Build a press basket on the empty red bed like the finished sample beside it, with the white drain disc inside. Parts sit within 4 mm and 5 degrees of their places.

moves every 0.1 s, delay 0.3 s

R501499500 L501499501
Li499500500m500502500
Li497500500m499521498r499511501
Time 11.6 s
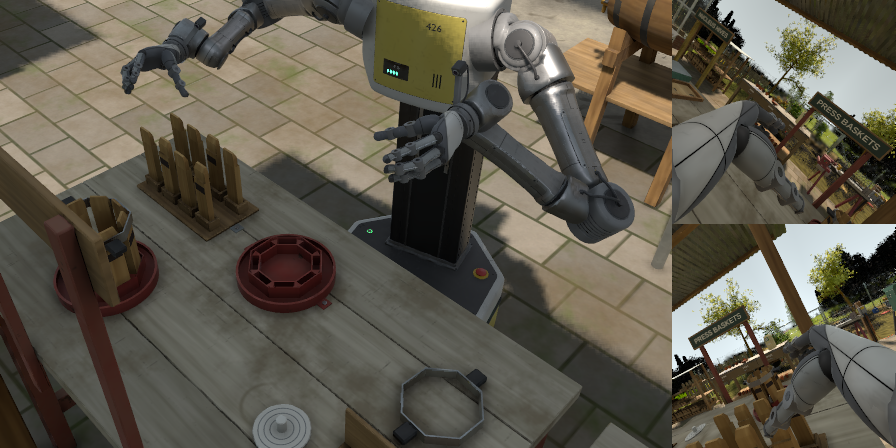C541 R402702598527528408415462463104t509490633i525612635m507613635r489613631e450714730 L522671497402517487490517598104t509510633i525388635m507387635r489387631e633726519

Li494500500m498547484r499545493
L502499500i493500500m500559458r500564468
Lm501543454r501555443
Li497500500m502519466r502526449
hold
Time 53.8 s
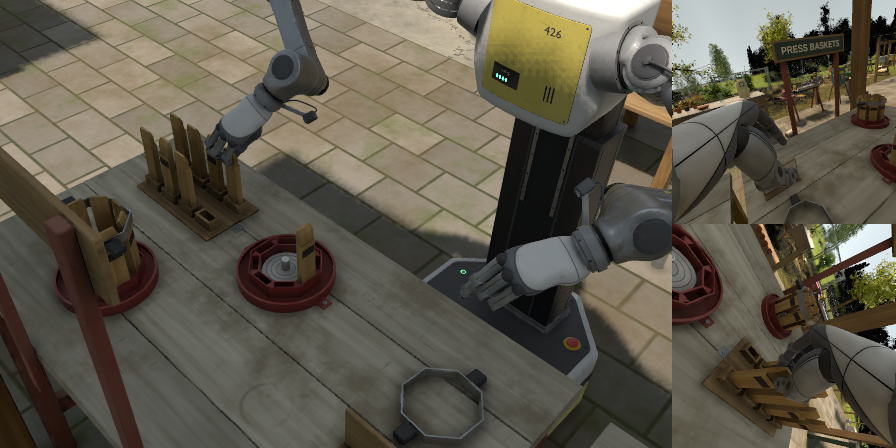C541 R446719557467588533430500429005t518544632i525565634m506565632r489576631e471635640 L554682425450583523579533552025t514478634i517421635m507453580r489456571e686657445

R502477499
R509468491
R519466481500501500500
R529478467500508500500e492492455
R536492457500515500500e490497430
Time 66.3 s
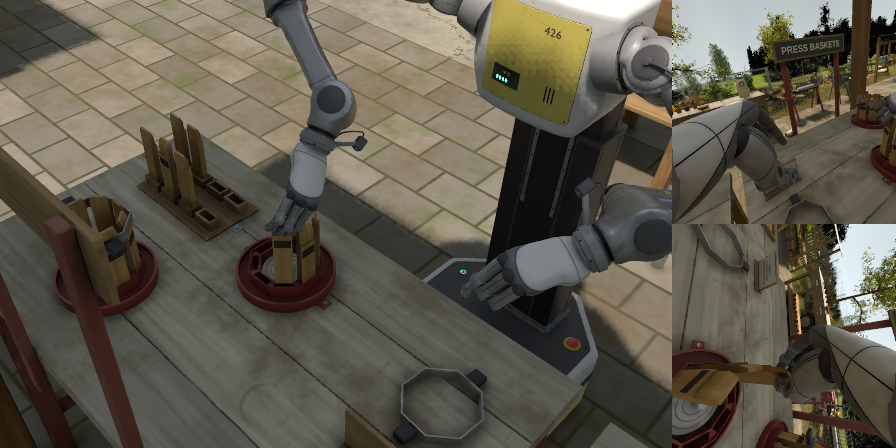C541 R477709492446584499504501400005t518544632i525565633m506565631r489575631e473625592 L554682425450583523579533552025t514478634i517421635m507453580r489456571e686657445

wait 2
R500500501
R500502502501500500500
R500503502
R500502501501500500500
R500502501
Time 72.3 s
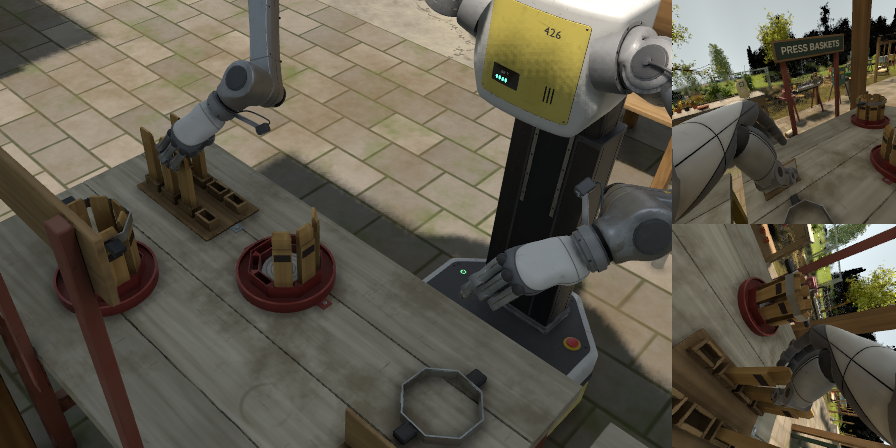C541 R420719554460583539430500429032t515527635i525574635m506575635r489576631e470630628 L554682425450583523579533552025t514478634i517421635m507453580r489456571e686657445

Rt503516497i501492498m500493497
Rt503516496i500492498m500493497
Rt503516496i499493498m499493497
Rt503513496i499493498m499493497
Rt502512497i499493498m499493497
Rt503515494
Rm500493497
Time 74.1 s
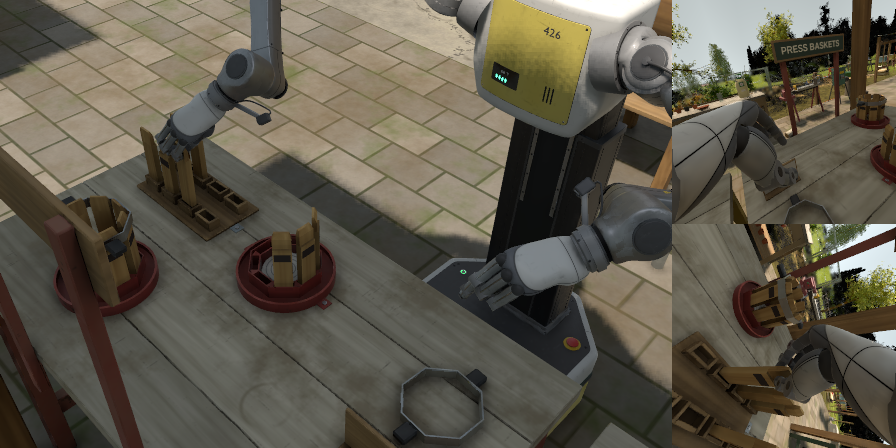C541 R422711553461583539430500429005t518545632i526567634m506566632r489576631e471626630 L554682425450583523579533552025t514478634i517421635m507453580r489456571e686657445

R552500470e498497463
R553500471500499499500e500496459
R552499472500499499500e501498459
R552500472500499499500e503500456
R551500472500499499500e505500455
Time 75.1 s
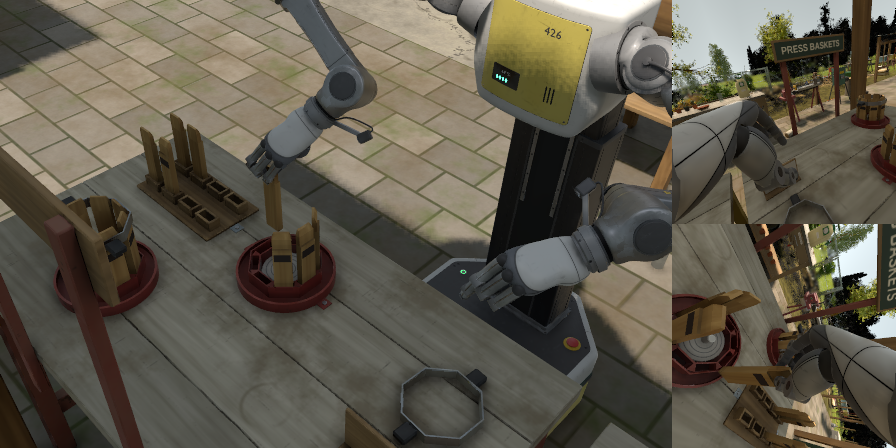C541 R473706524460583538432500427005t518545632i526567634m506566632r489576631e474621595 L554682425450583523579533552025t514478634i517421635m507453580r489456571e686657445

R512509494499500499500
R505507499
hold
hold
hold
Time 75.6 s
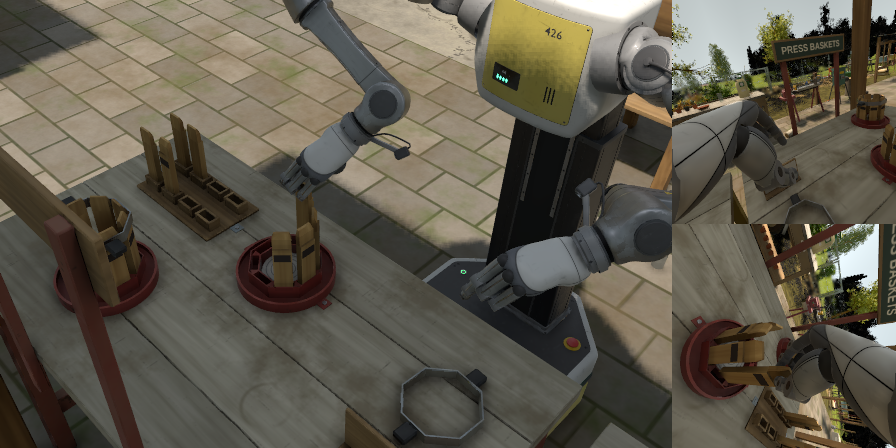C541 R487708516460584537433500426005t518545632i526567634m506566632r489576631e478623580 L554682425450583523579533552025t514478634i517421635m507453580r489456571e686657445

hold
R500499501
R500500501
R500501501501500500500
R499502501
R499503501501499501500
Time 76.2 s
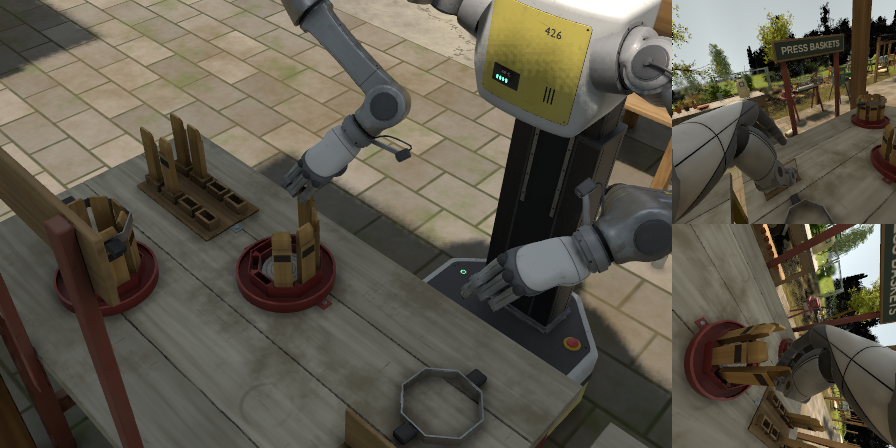C541 R487709516460584537433500426005t518545632i526567634m506566632r489576631e478623580 L554682425450583523579533552025t514478634i517421635m507453580r489456571e686657445

R500503501
R501502502
R502501503
R503500504
R503501504
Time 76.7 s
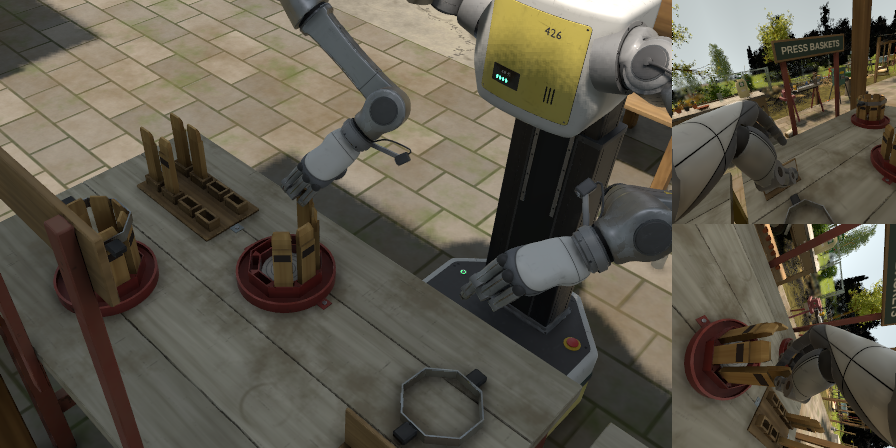C541 R487711516459583538433501425005t518545632i526567634m506566632r489576631e478624579 L554682425450583523579533552025t514478634i517421635m507453580r489456571e686657445

R502503503
R501504502
R500504501
R499505501
R499505501
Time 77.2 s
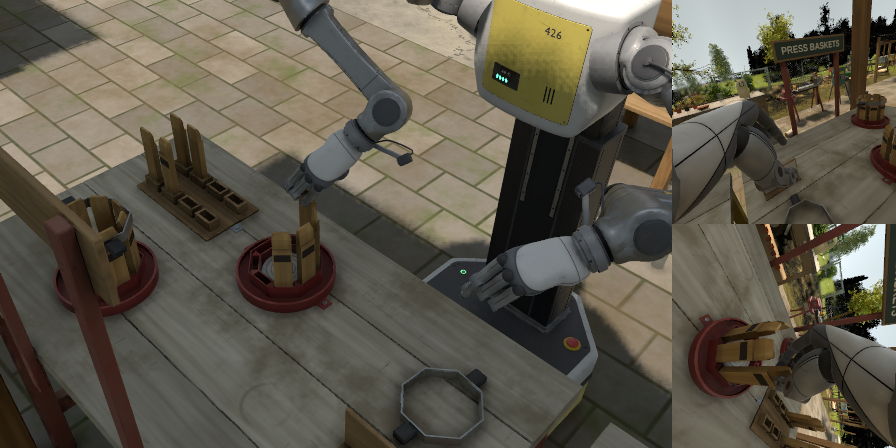C541 R488712517459583538433501425005t518545632i526567634m506566632r489576631e478625579 L554682425450583523579533552025t514478634i517421635m507453580r489456571e686657445

R500505501
R500505501
R499504501
R499504501
R500505501
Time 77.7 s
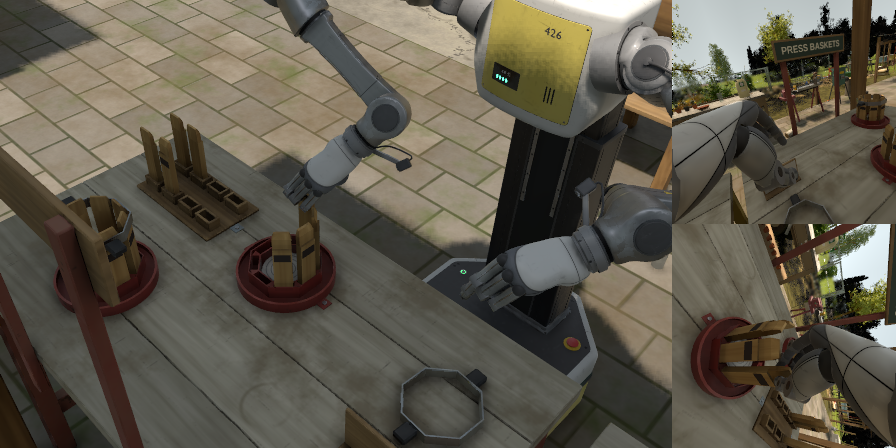C541 R488715517459583538433501425005t518545632i526567634m506566632r489576631e477628578 L554682425450583523579533552025t514478634i517421635m507453580r489456571e686657445

R500505501
R500503501e502499496
Re501499498
hold
hold
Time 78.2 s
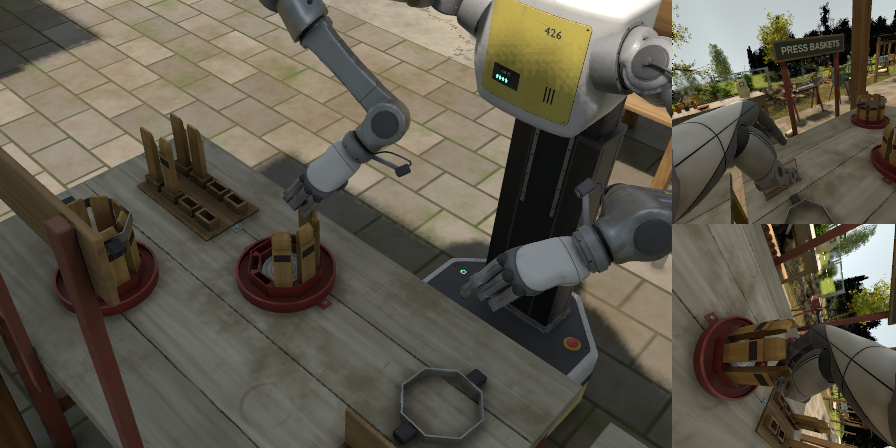C541 R488718516459583538433501426005t518545632i526567634m506566632r489576631e477630577 L554682425450583523579533552025t514478634i517421635m507453580r489456571e686657445

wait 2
Rt502510496i499494498m500495498
R500499501t501504499i500498500m500498500
Rt500499500i500501500m500501500
R500496501r500501500
R500485502t500499500i500501500r500502500
R497473504i500501500m500501500
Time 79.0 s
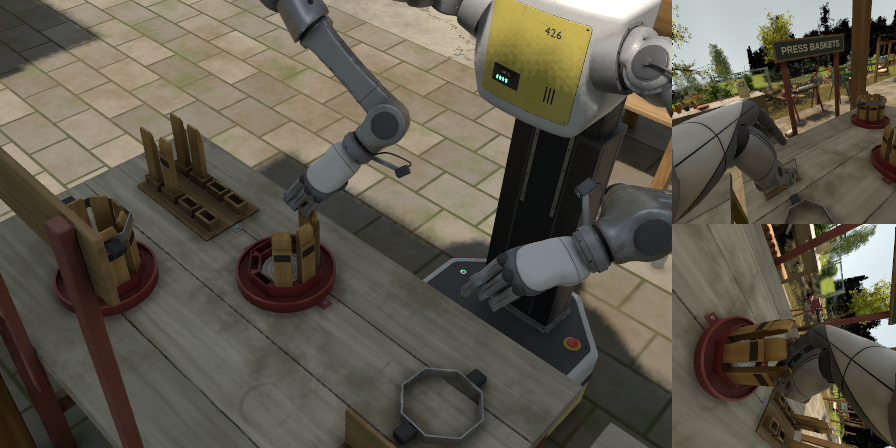C541 R488718516459583538433501425006t518544632i526567634m506566633r489576631e477629577 L554682425450583523579533552025t514478634i517421635m507453580r489456571e686657445

R486465511t500498500i500503500m500503500r500504500
R473464519501501499500t498490501i500506501m500507501r500505500e495474536
R458475528501501498500t498487501i499506501m500507502r500503500e492481548
R447488534501501497500t498488501r500500499e489492557
R443496538501502496500t499492501r500498500e491499557
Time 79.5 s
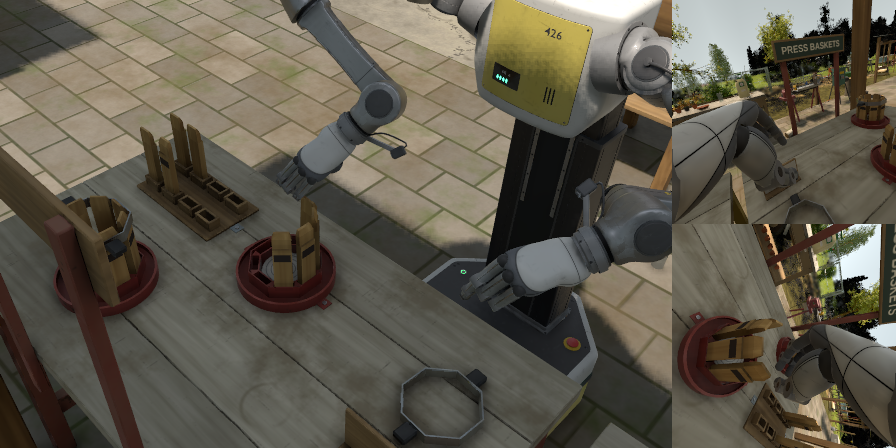C541 R484707519459583538433501425011t517542632i526570634m506569633r489579631e477623583 L554682425450583523579533552025t514478634i517421635m507453580r489456571e686657445

R443499538501502496500m500500501r500497500e494501554
R443499537500502497500r500497500e497504550
R444499537t500499500r500497500e500504543
R445500538499501503500r500497500e501506539
R445499538499501506500e502508535
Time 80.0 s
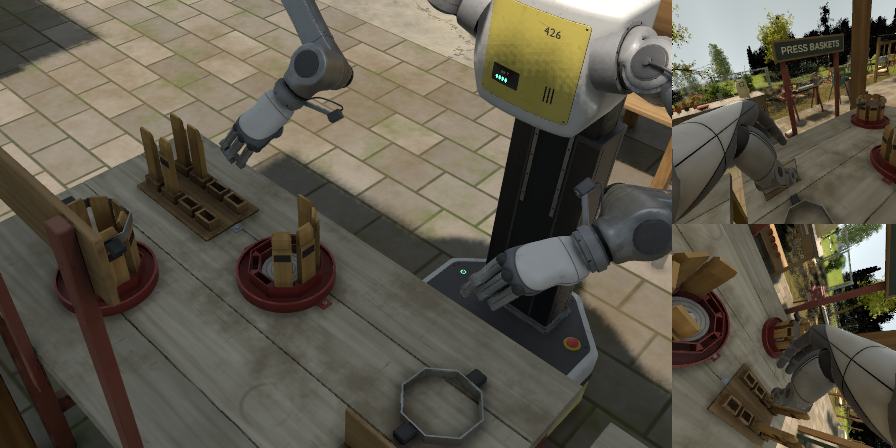C541 R455702537466585541432508427031t515528634i525575635m506575635r489579631e472618612 L554682425450583523579533552025t514478634i517421635m507453580r489456571e686657445

R445500538499500506500e503509532
R447503536499500506500e503509528
R452510532e501511519
R460520527499500502500e498514509
R475528517
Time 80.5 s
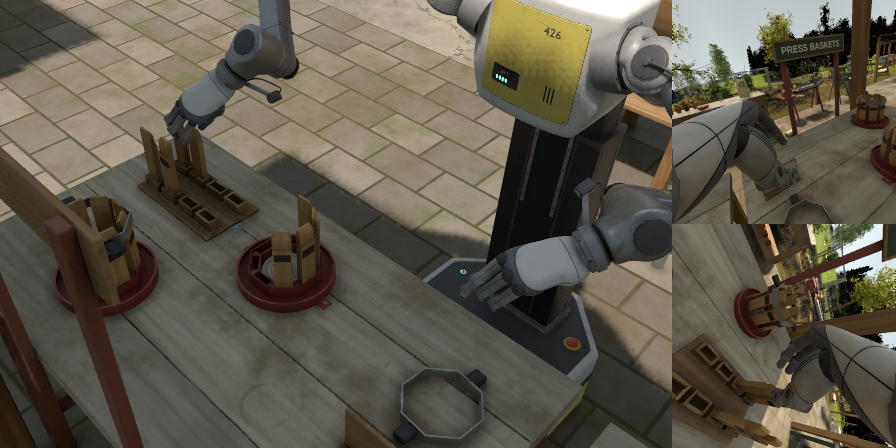C541 R425702556462583540430503428032t515527634i525575635m506575635r489575631e473621634 L554682425450583523579533552025t514478634i517421635m507453580r489456571e686657445

R489532507
R498528502500500501500
R501520500
R502510500
hold
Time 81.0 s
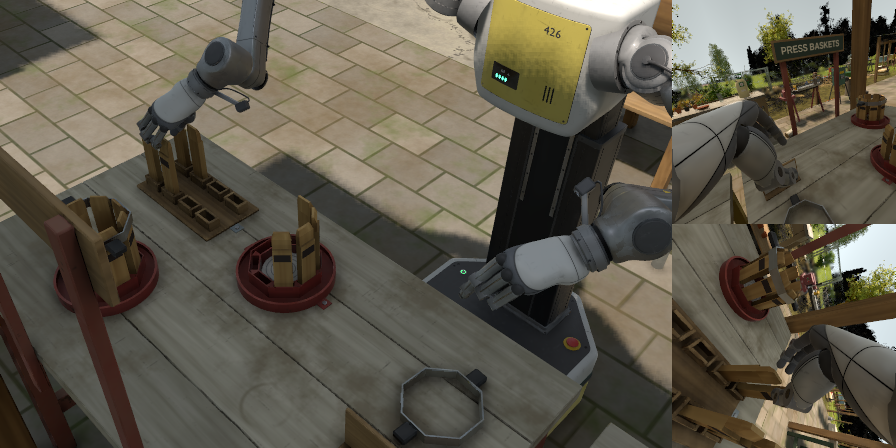C541 R409715566460582540430501429032t515527634i525575635m506575635r489575631e472628639 L554682425450583523579533552025t514478634i517421635m507453580r489456571e686657445

hold
hold
hold
hold
Rt501505501i502496500m501496500
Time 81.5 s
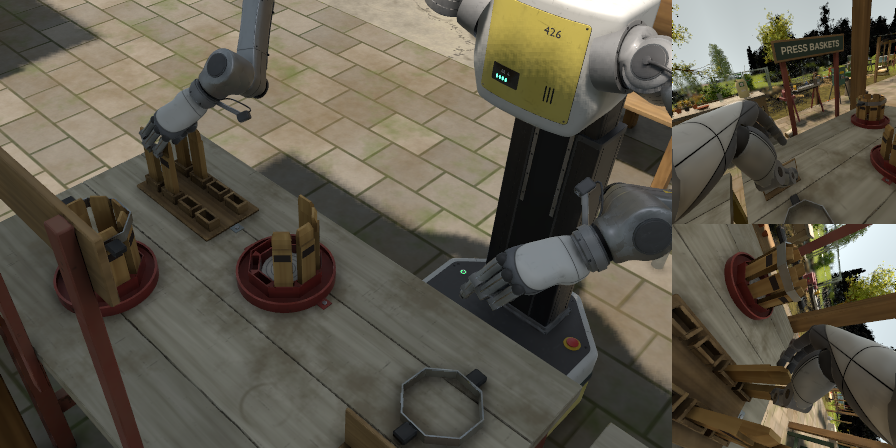C541 R409719566460582540430500429032t515527634i525575635m506575635r489575631e471631638 L554682425450583523579533552025t514478634i517421635m507453580r489456571e686657445

Rt502513498i501492498m500493497
Rt503514497m500493497
Rt503515496i499493498m500493497
Rt502512497i498493498m500493497
Rt502510498i498493498m500493497
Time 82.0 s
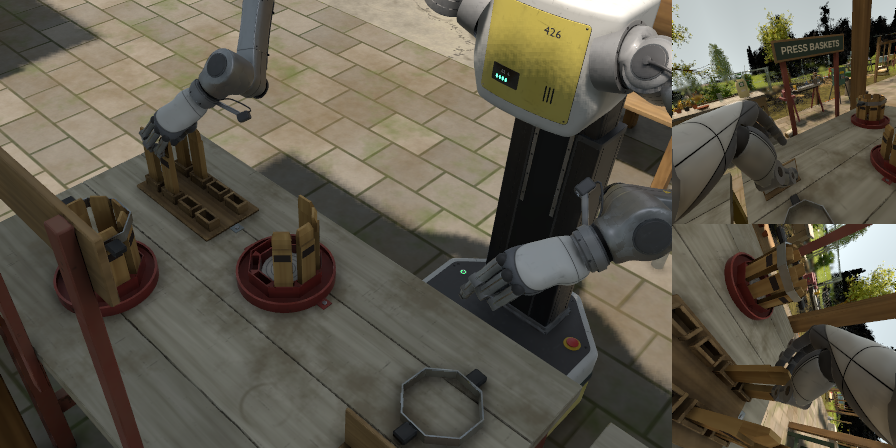C541 R409719566460582540430500429019t516535633i527569634m506570634r489575631e471631638 L554682425450583523579533552025t514478634i517421635m507453580r489456571e686657445

Rt502510498i498493498m499493497
Rt502512497m499493497
Rt502513496
Ri499493497
Rm500494497
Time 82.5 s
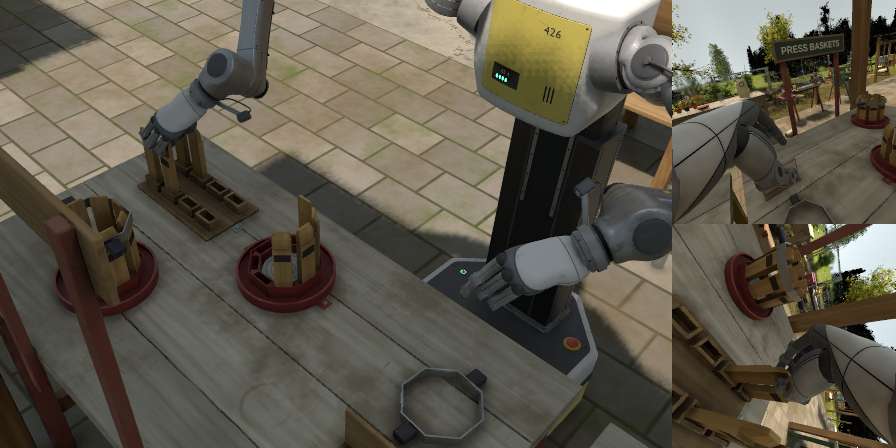C541 R410719566460582540430500429005t518543632i525565633m506565632r489575631e471631638 L554682425450583523579533552025t514478634i517421635m507453580r489456571e686657445

hold
hold
R501492501
R501481500
R505471494
R512465487e503482494
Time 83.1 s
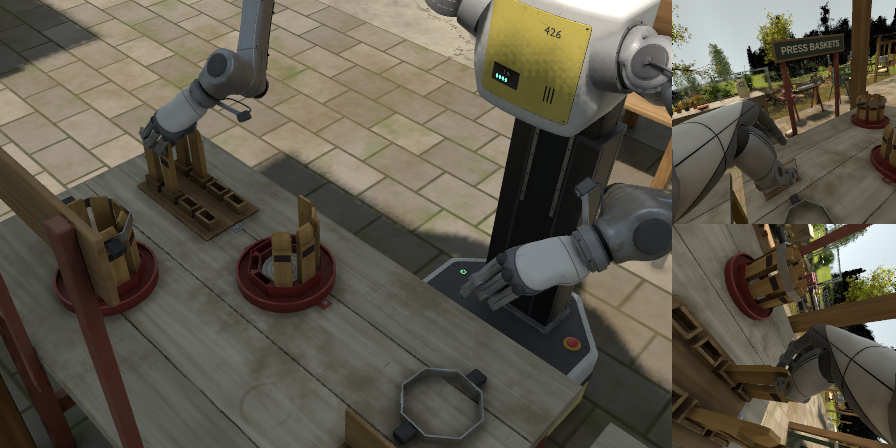C541 R410719566460582540430500429005t518544632i525566633m506565631r489575631e471631638 L554682425450583523579533552025t514478634i517421635m507453580r489456571e686657445

R523472474e500485483
R532486461500500500500e495494470
R537496454e493498461
R538499453500499500500e494499457
R538500454e496500457
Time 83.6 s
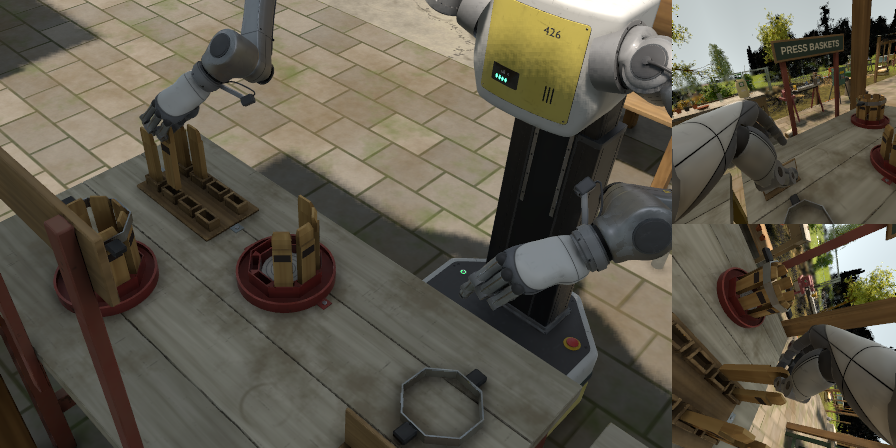C541 R415706560459582540430500429005t518544633i525565633m506564631r489575631e473624636 L554682426450583523579533552025t514478634i517421635m507453580r489456571e686657445

R539500455500499499500e498501455
R538499455500499499500e501499452
R538499454e503500451
R538499454499499500500e505503451
R537499454499498499500e508503451
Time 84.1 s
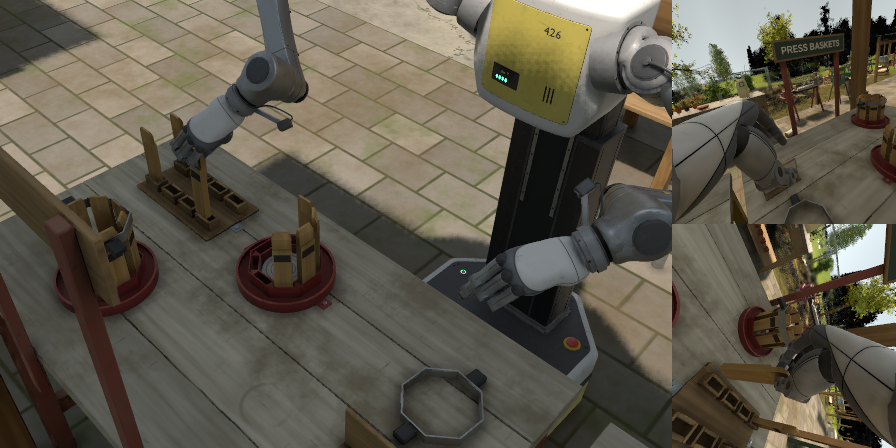C541 R435706535459583539431500428005t518544633i525565633m506564631r489575631e471624615 L554682425450583523579533552025t514478634i517421635m507453580r489456571e686657445

R536499457e511503451
R534499460e512504455
R529501465e512506460
R524502471e512506466
R518505480
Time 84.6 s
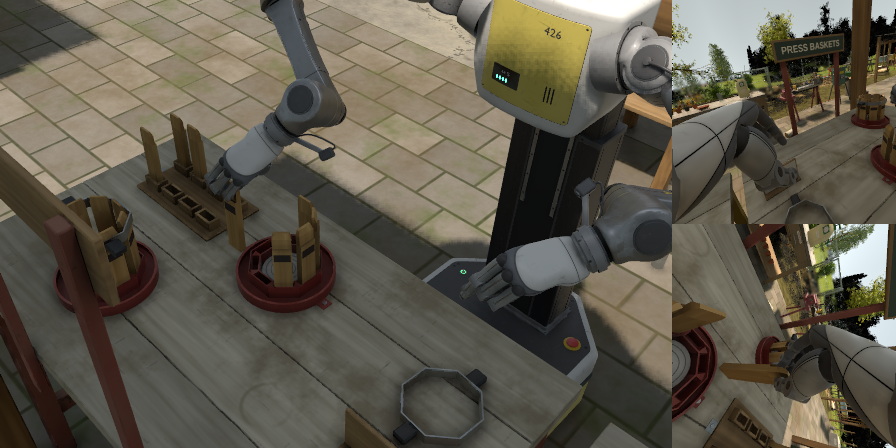C541 R455705510459583538432501426005t518544633i525565633m506564631r489575631e474624589 L554682425450583523579533552025t514478634i517421635m507453580r489456571e686657445

R511509489
R505508496
hold
hold
hold
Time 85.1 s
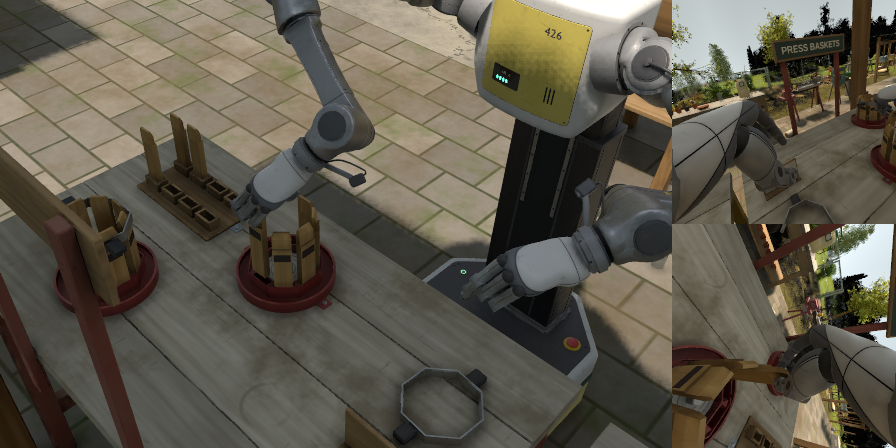C541 R466708496459583538432501426005t518544633i525565633m506564631r489575631e480627574 L554682425450583523579533552025t514478634i517421635m507453580r489456571e686657445

hold
R500499501
hold
hold
R500499502
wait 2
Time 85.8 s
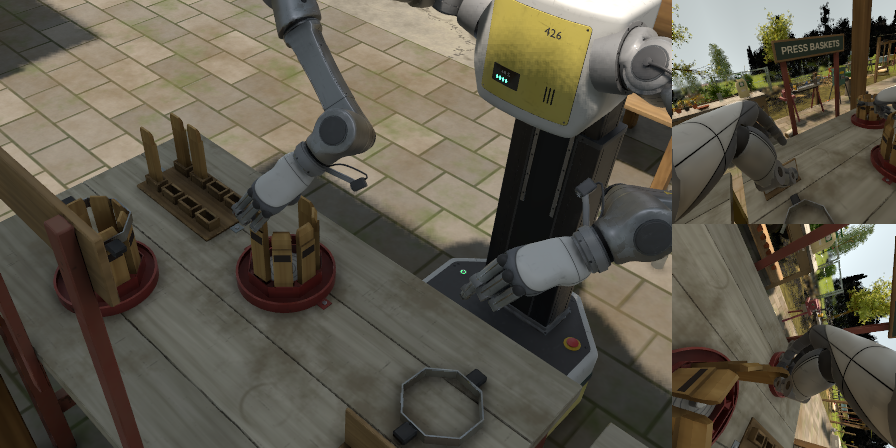C541 R467709495459583538433501426005t518544633i525565633m506564631r489575631e480628573 L554682425450583523579533552025t514478634i517421635m507453580r489456571e686657445

hold
R500500502501500500500
R500501502502501500500
R500502501503501500500
R500502500503501501500
R500502501
R500501501500501500500
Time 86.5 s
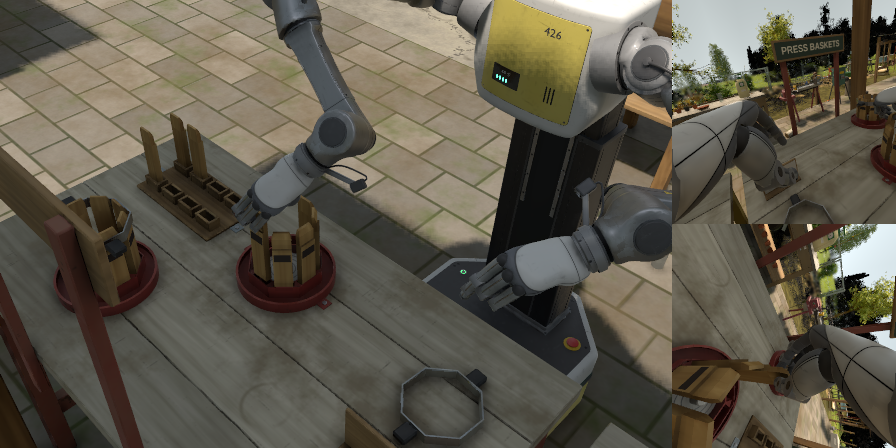C541 R467710496460583540432502427005t518544633i525565633m506564631r489575631e480628573 L554682425450583523579533552025t514478634i517421635m507453580r489456571e686657445

R498501500
R497500499500500500500
R498501499
R499503500
R500504501
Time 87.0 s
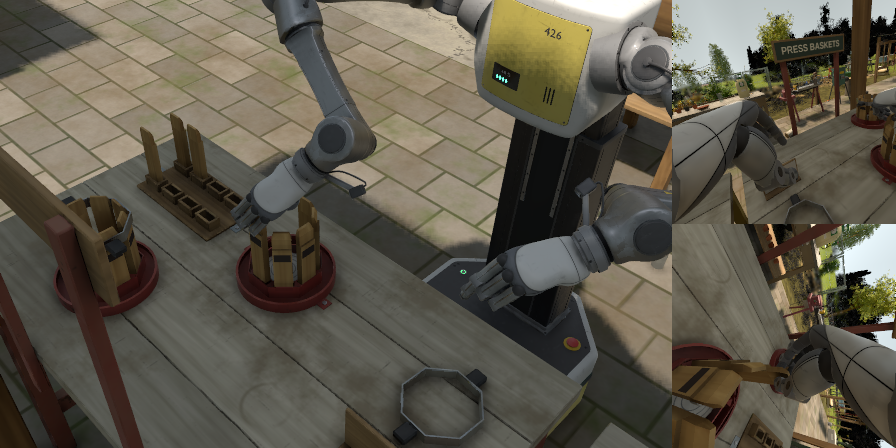C541 R466711495460581542431504428005t518544633i525565633m506564631r489575631e481629571 L554682425450583523579533552025t514478634i517421635m507453580r489456571e686657445

R500504502
R501504503
R501505503
R501505502
R500505502
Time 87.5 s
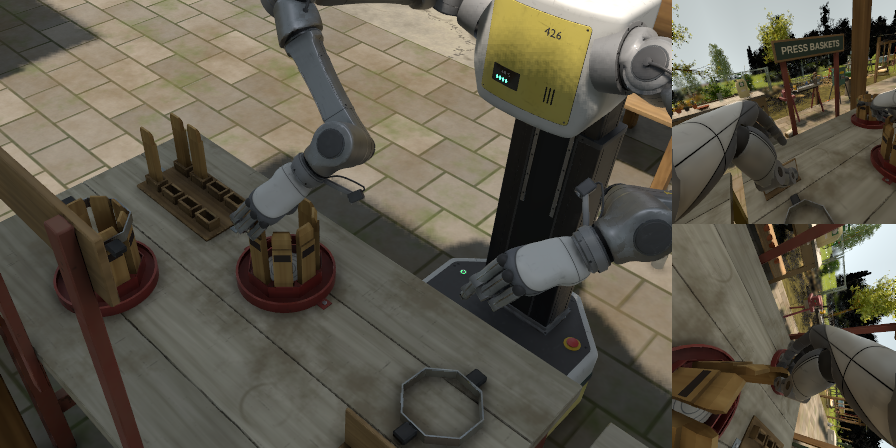C541 R466713494460581542431504428005t518544633i525565633m506564631r489575631e481631570 L554682425450583523579533552025t514478634i517421635m507453580r489456571e686657445

R500504502
R501504502
R501504502
R501504502
R500503502
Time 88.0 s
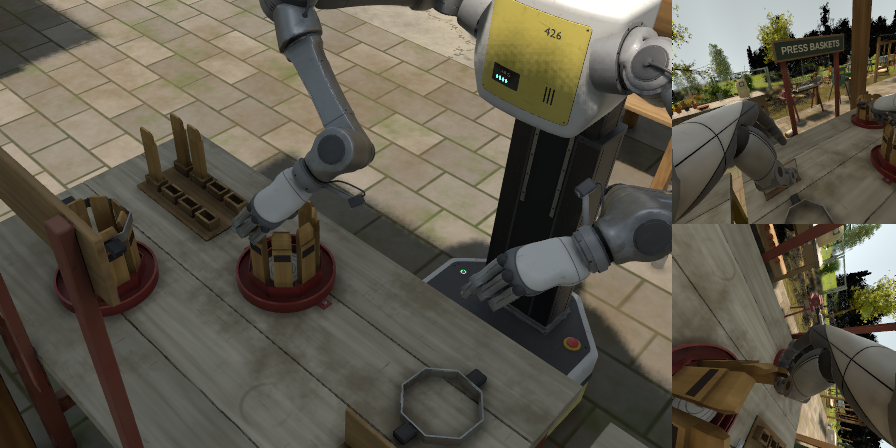C541 R466716495460581542431504428005t518544633i525565633m506564631r489575631e480633570 L554682425450583523579533552025t514478634i517421635m507453580r489456571e686657445

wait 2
Rt502508497i499495498m500496498
R500499502t500502500i500499500m500499500
Rt500499500i500501500m500501500e502498497
R500496501r500501500
R500485501t500500499i500501500m500501500r500502500
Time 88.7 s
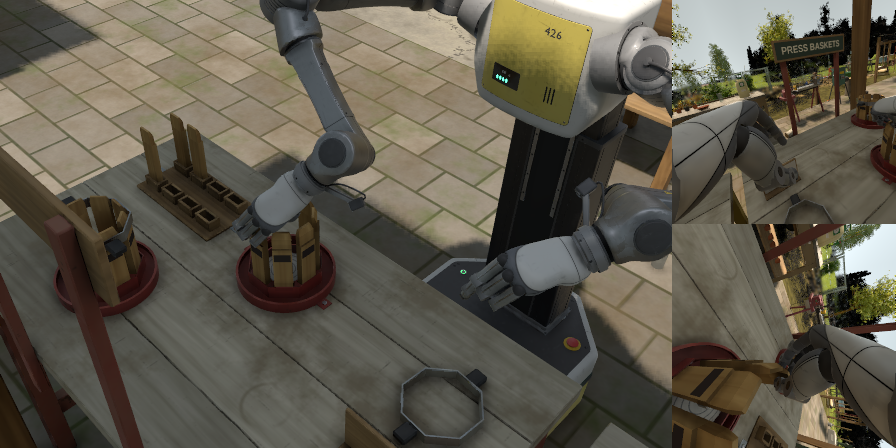C541 R466718495460581542431503428005t518544633i525565633m506564631r489575631e480634569 L554682425450583523579533552025t514478634i517421635m507453580r489456571e686657445

R499472504t500499500i500501500m500501500
R493464518t499496500i500504500m500504500r500504500
R484465533t498490501i500508501m500508502r500505500e490475535
R476476548499500498500t498488501i500508502m501508503r500503500e486480548
R471488558499500497500t498490501m501506503e483489561
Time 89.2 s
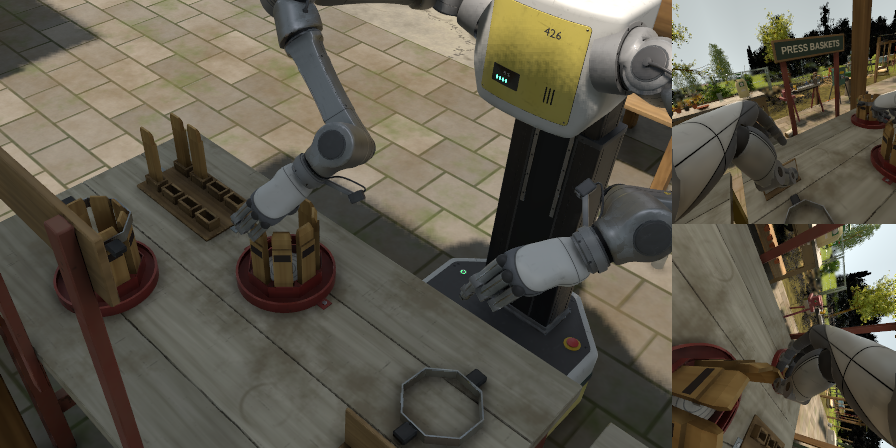C541 R466712495460581542431503428008t517542633i525567633m506566631r489577631e480629571 L554682425450583523579533552025t514478634i517421635m507453580r489456571e686657445

R468497563499500496500t499493501r500498500e485496565
R468499563499500496500m500500501r500497500e490498566
R469499562499501497500i500499501m500500501r500497500e495499564
R470499562r500497500e500500561
R470499562500501501500r500497500e504502558
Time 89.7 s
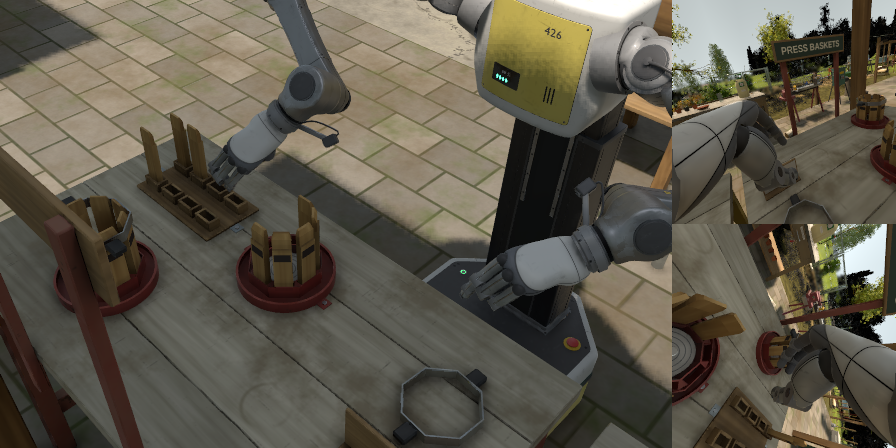C541 R453702520462583540432505427030t515529634i525576635m506575634r489581631e473621599 L554682425450583523579533552025t514478634i517421635m507453580r489456571e686657445

R470500562500501504500e507505557
R471501562500501505500e510506554
R471503561500501505500e512508549
R474510555500501503500e512509541
R478519546e509510529
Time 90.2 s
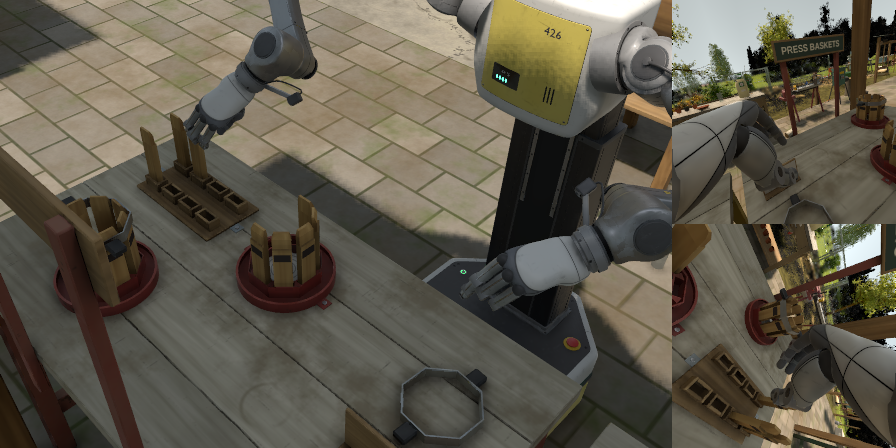C541 R437702553463584539431503428032t515527634i525575636m506575635r489576631e473621634 L554682425450583523579533552025t514478634i517421635m507453580r489456571e686657445

R486528529e502512512
R494532514e496513499
R499528504e493513491
R501520501e494509491
R501510501
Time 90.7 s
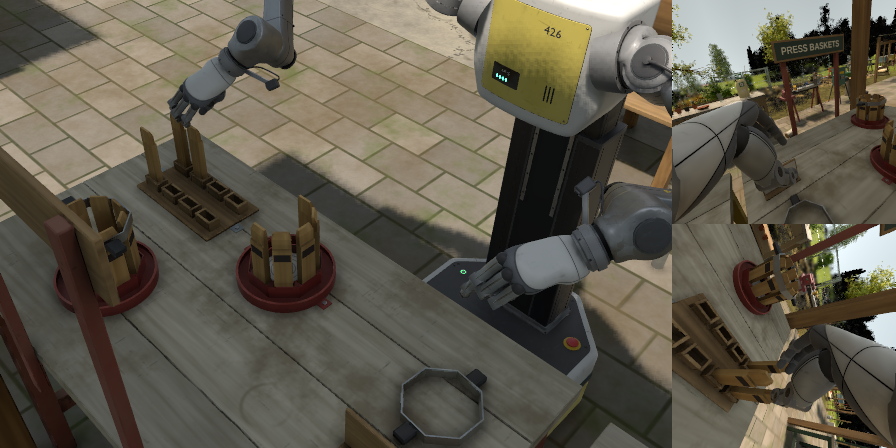C541 R424710579460582540430500428032t515527634i525575636m506575635r489575631e479625654 L554682426450583523579533552025t514478634i517421635m507453580r489456571e686657445

R501503501
hold
hold
hold
hold
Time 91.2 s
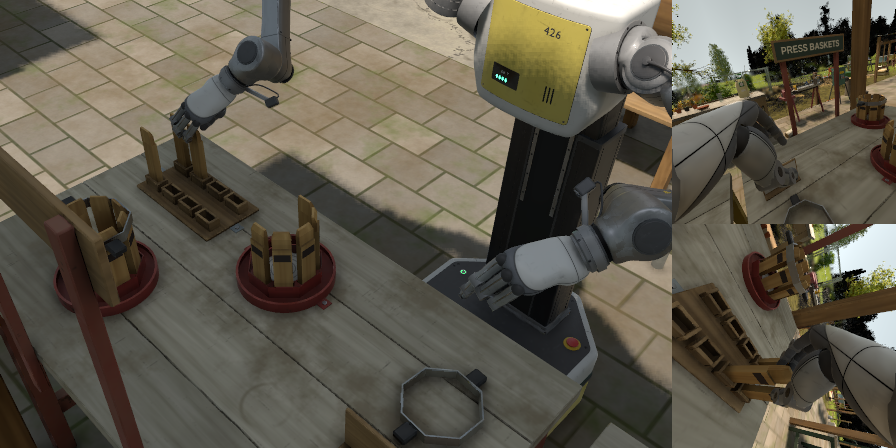C541 R423719580460582540430500428032t515527634i525575636m506575635r489575631e477629652 L554682425450583523579533552025t514478634i517421635m507453580r489456571e686657445

R501499500
R502499500
hold
hold
hold
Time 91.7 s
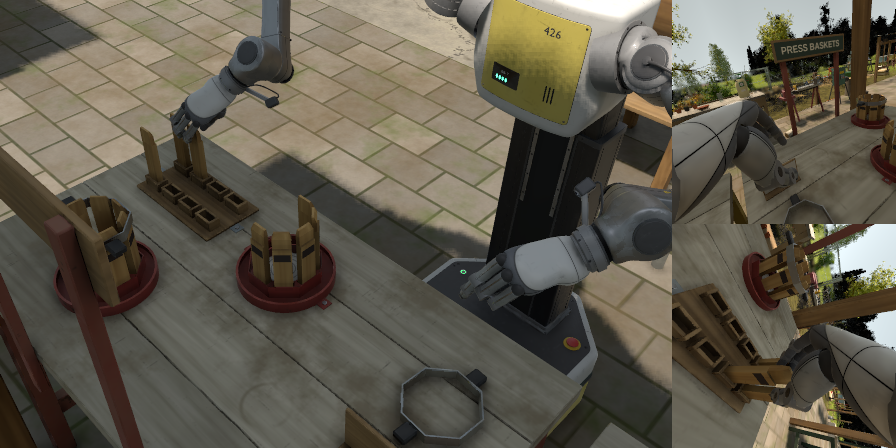C541 R423719580460582540430500428032t515527634i525575636m506575635r489575631e477629652 L554682425450583523579533552025t514478634i517421635m507453580r489456571e686657445

Rt501507501i502496501m501496501
Rt503515497i501492498m500493497
Rt503516496m500493497
Rt503516496i499492498m499493497
Rt502513497i499493498m499493497
Rt502511497i499493498m499493497
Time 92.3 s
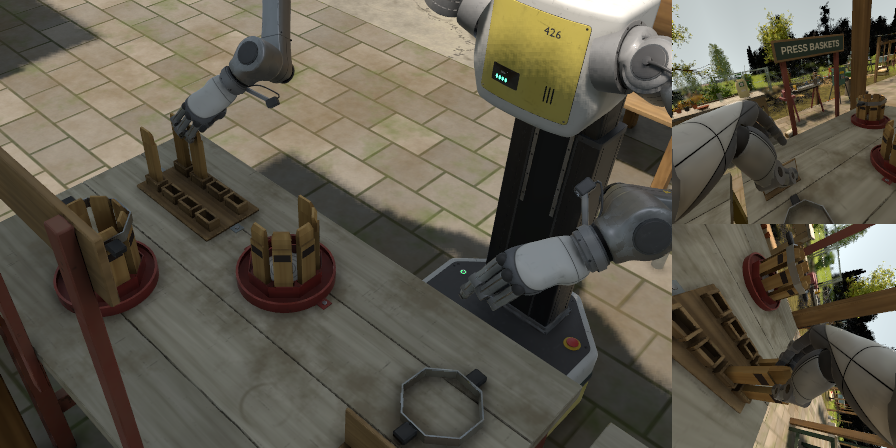C541 R423719580460582540430500428017t516536634i526569635m507570634r489575631e477629652 L554682425450583523579533552025t514478634i517421635m507453580r489456571e686657445

Rt503514495m500493497
Rt503515494
hold
Ri499493498m500493497
hold
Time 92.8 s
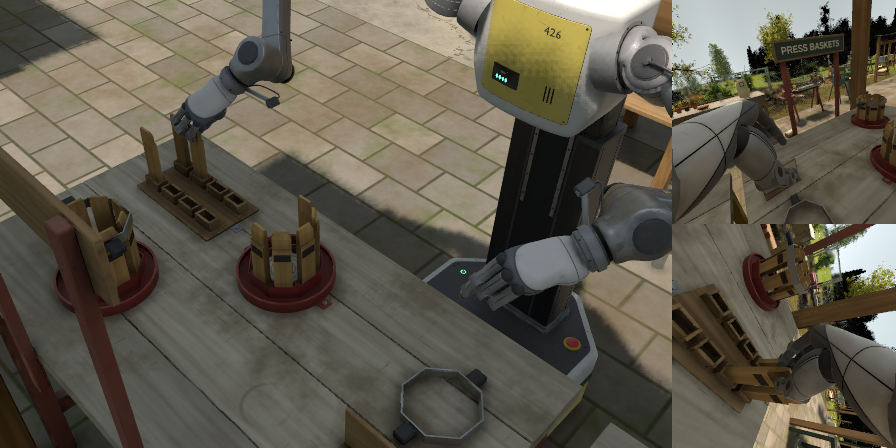C541 R423719580460582540430500428005t518544632i526566634m506566632r489575631e477629652 L554682425450583523579533552025t514478634i517421635m507453580r489456571e686657445

hold
R501488500
R502476499
R506467491500499501500
R511466482500496501500
R516477474500486500500
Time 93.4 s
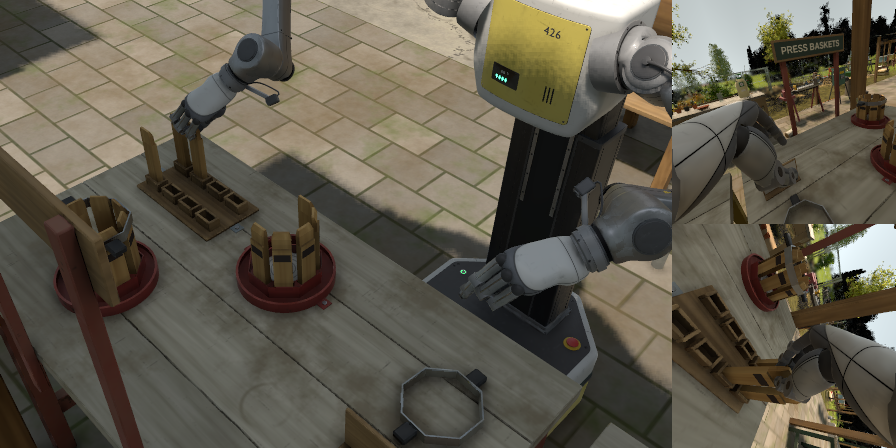C541 R423716580460582540430500428005t518545632i526567634m507566633r489575631e477629653 L554682425450583523579533552025t514478634i517421635m507453580r489456571e686657445

R518490471500476500500e502495501
R518498471500469500500
R518500473500467499500
R517500474500466499500
R517499474500466500500
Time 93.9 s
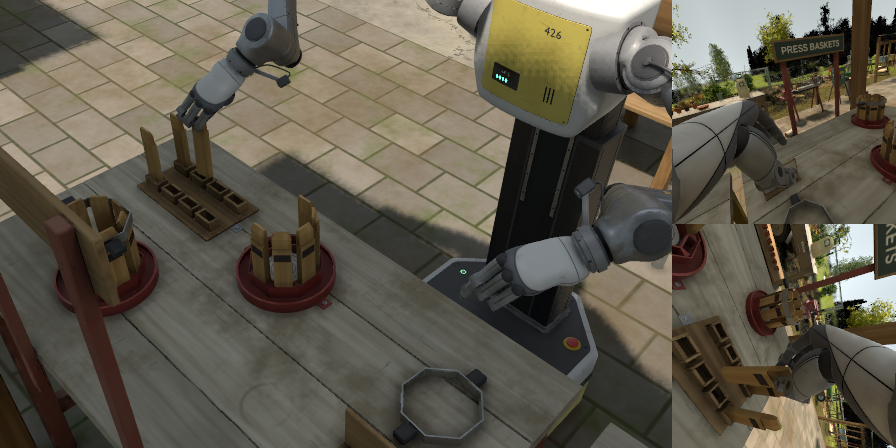C541 R430705567450582528451500413005t518545632i526567634m507566633r489575631e479624654 L554682425450583523579533552025t514478634i517421635m507453580r489456571e686657445

R516500474500466500500
R516500473499466499500
R516500473499466499500
R515500473500466499500
R514500472500466499500
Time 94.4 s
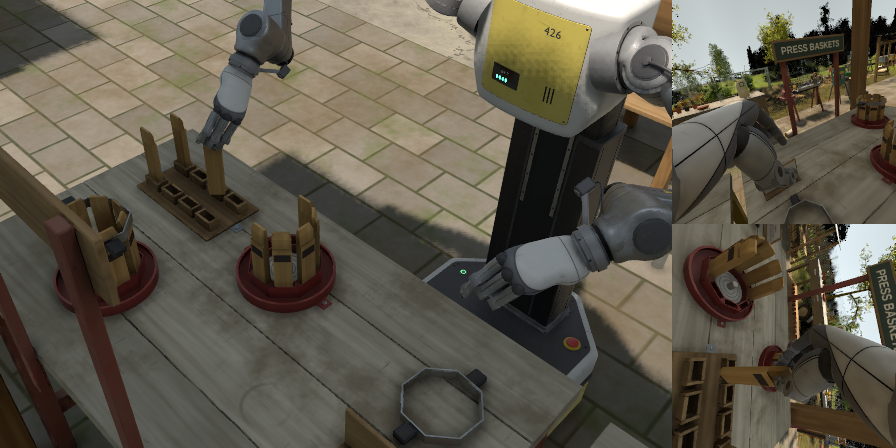C541 R438705551443582495511502401005t518545632i526567634m507566633r489575631e480624656 L554682425450583523579533552025t514478634i517421635m507453580r489456571e686657445

R513498472500466500500e492477452
R513498472500466500500e490492455
R513500473501466499500e488506457
R513501473501467499500e487516458
R513501472501467499500e486525457
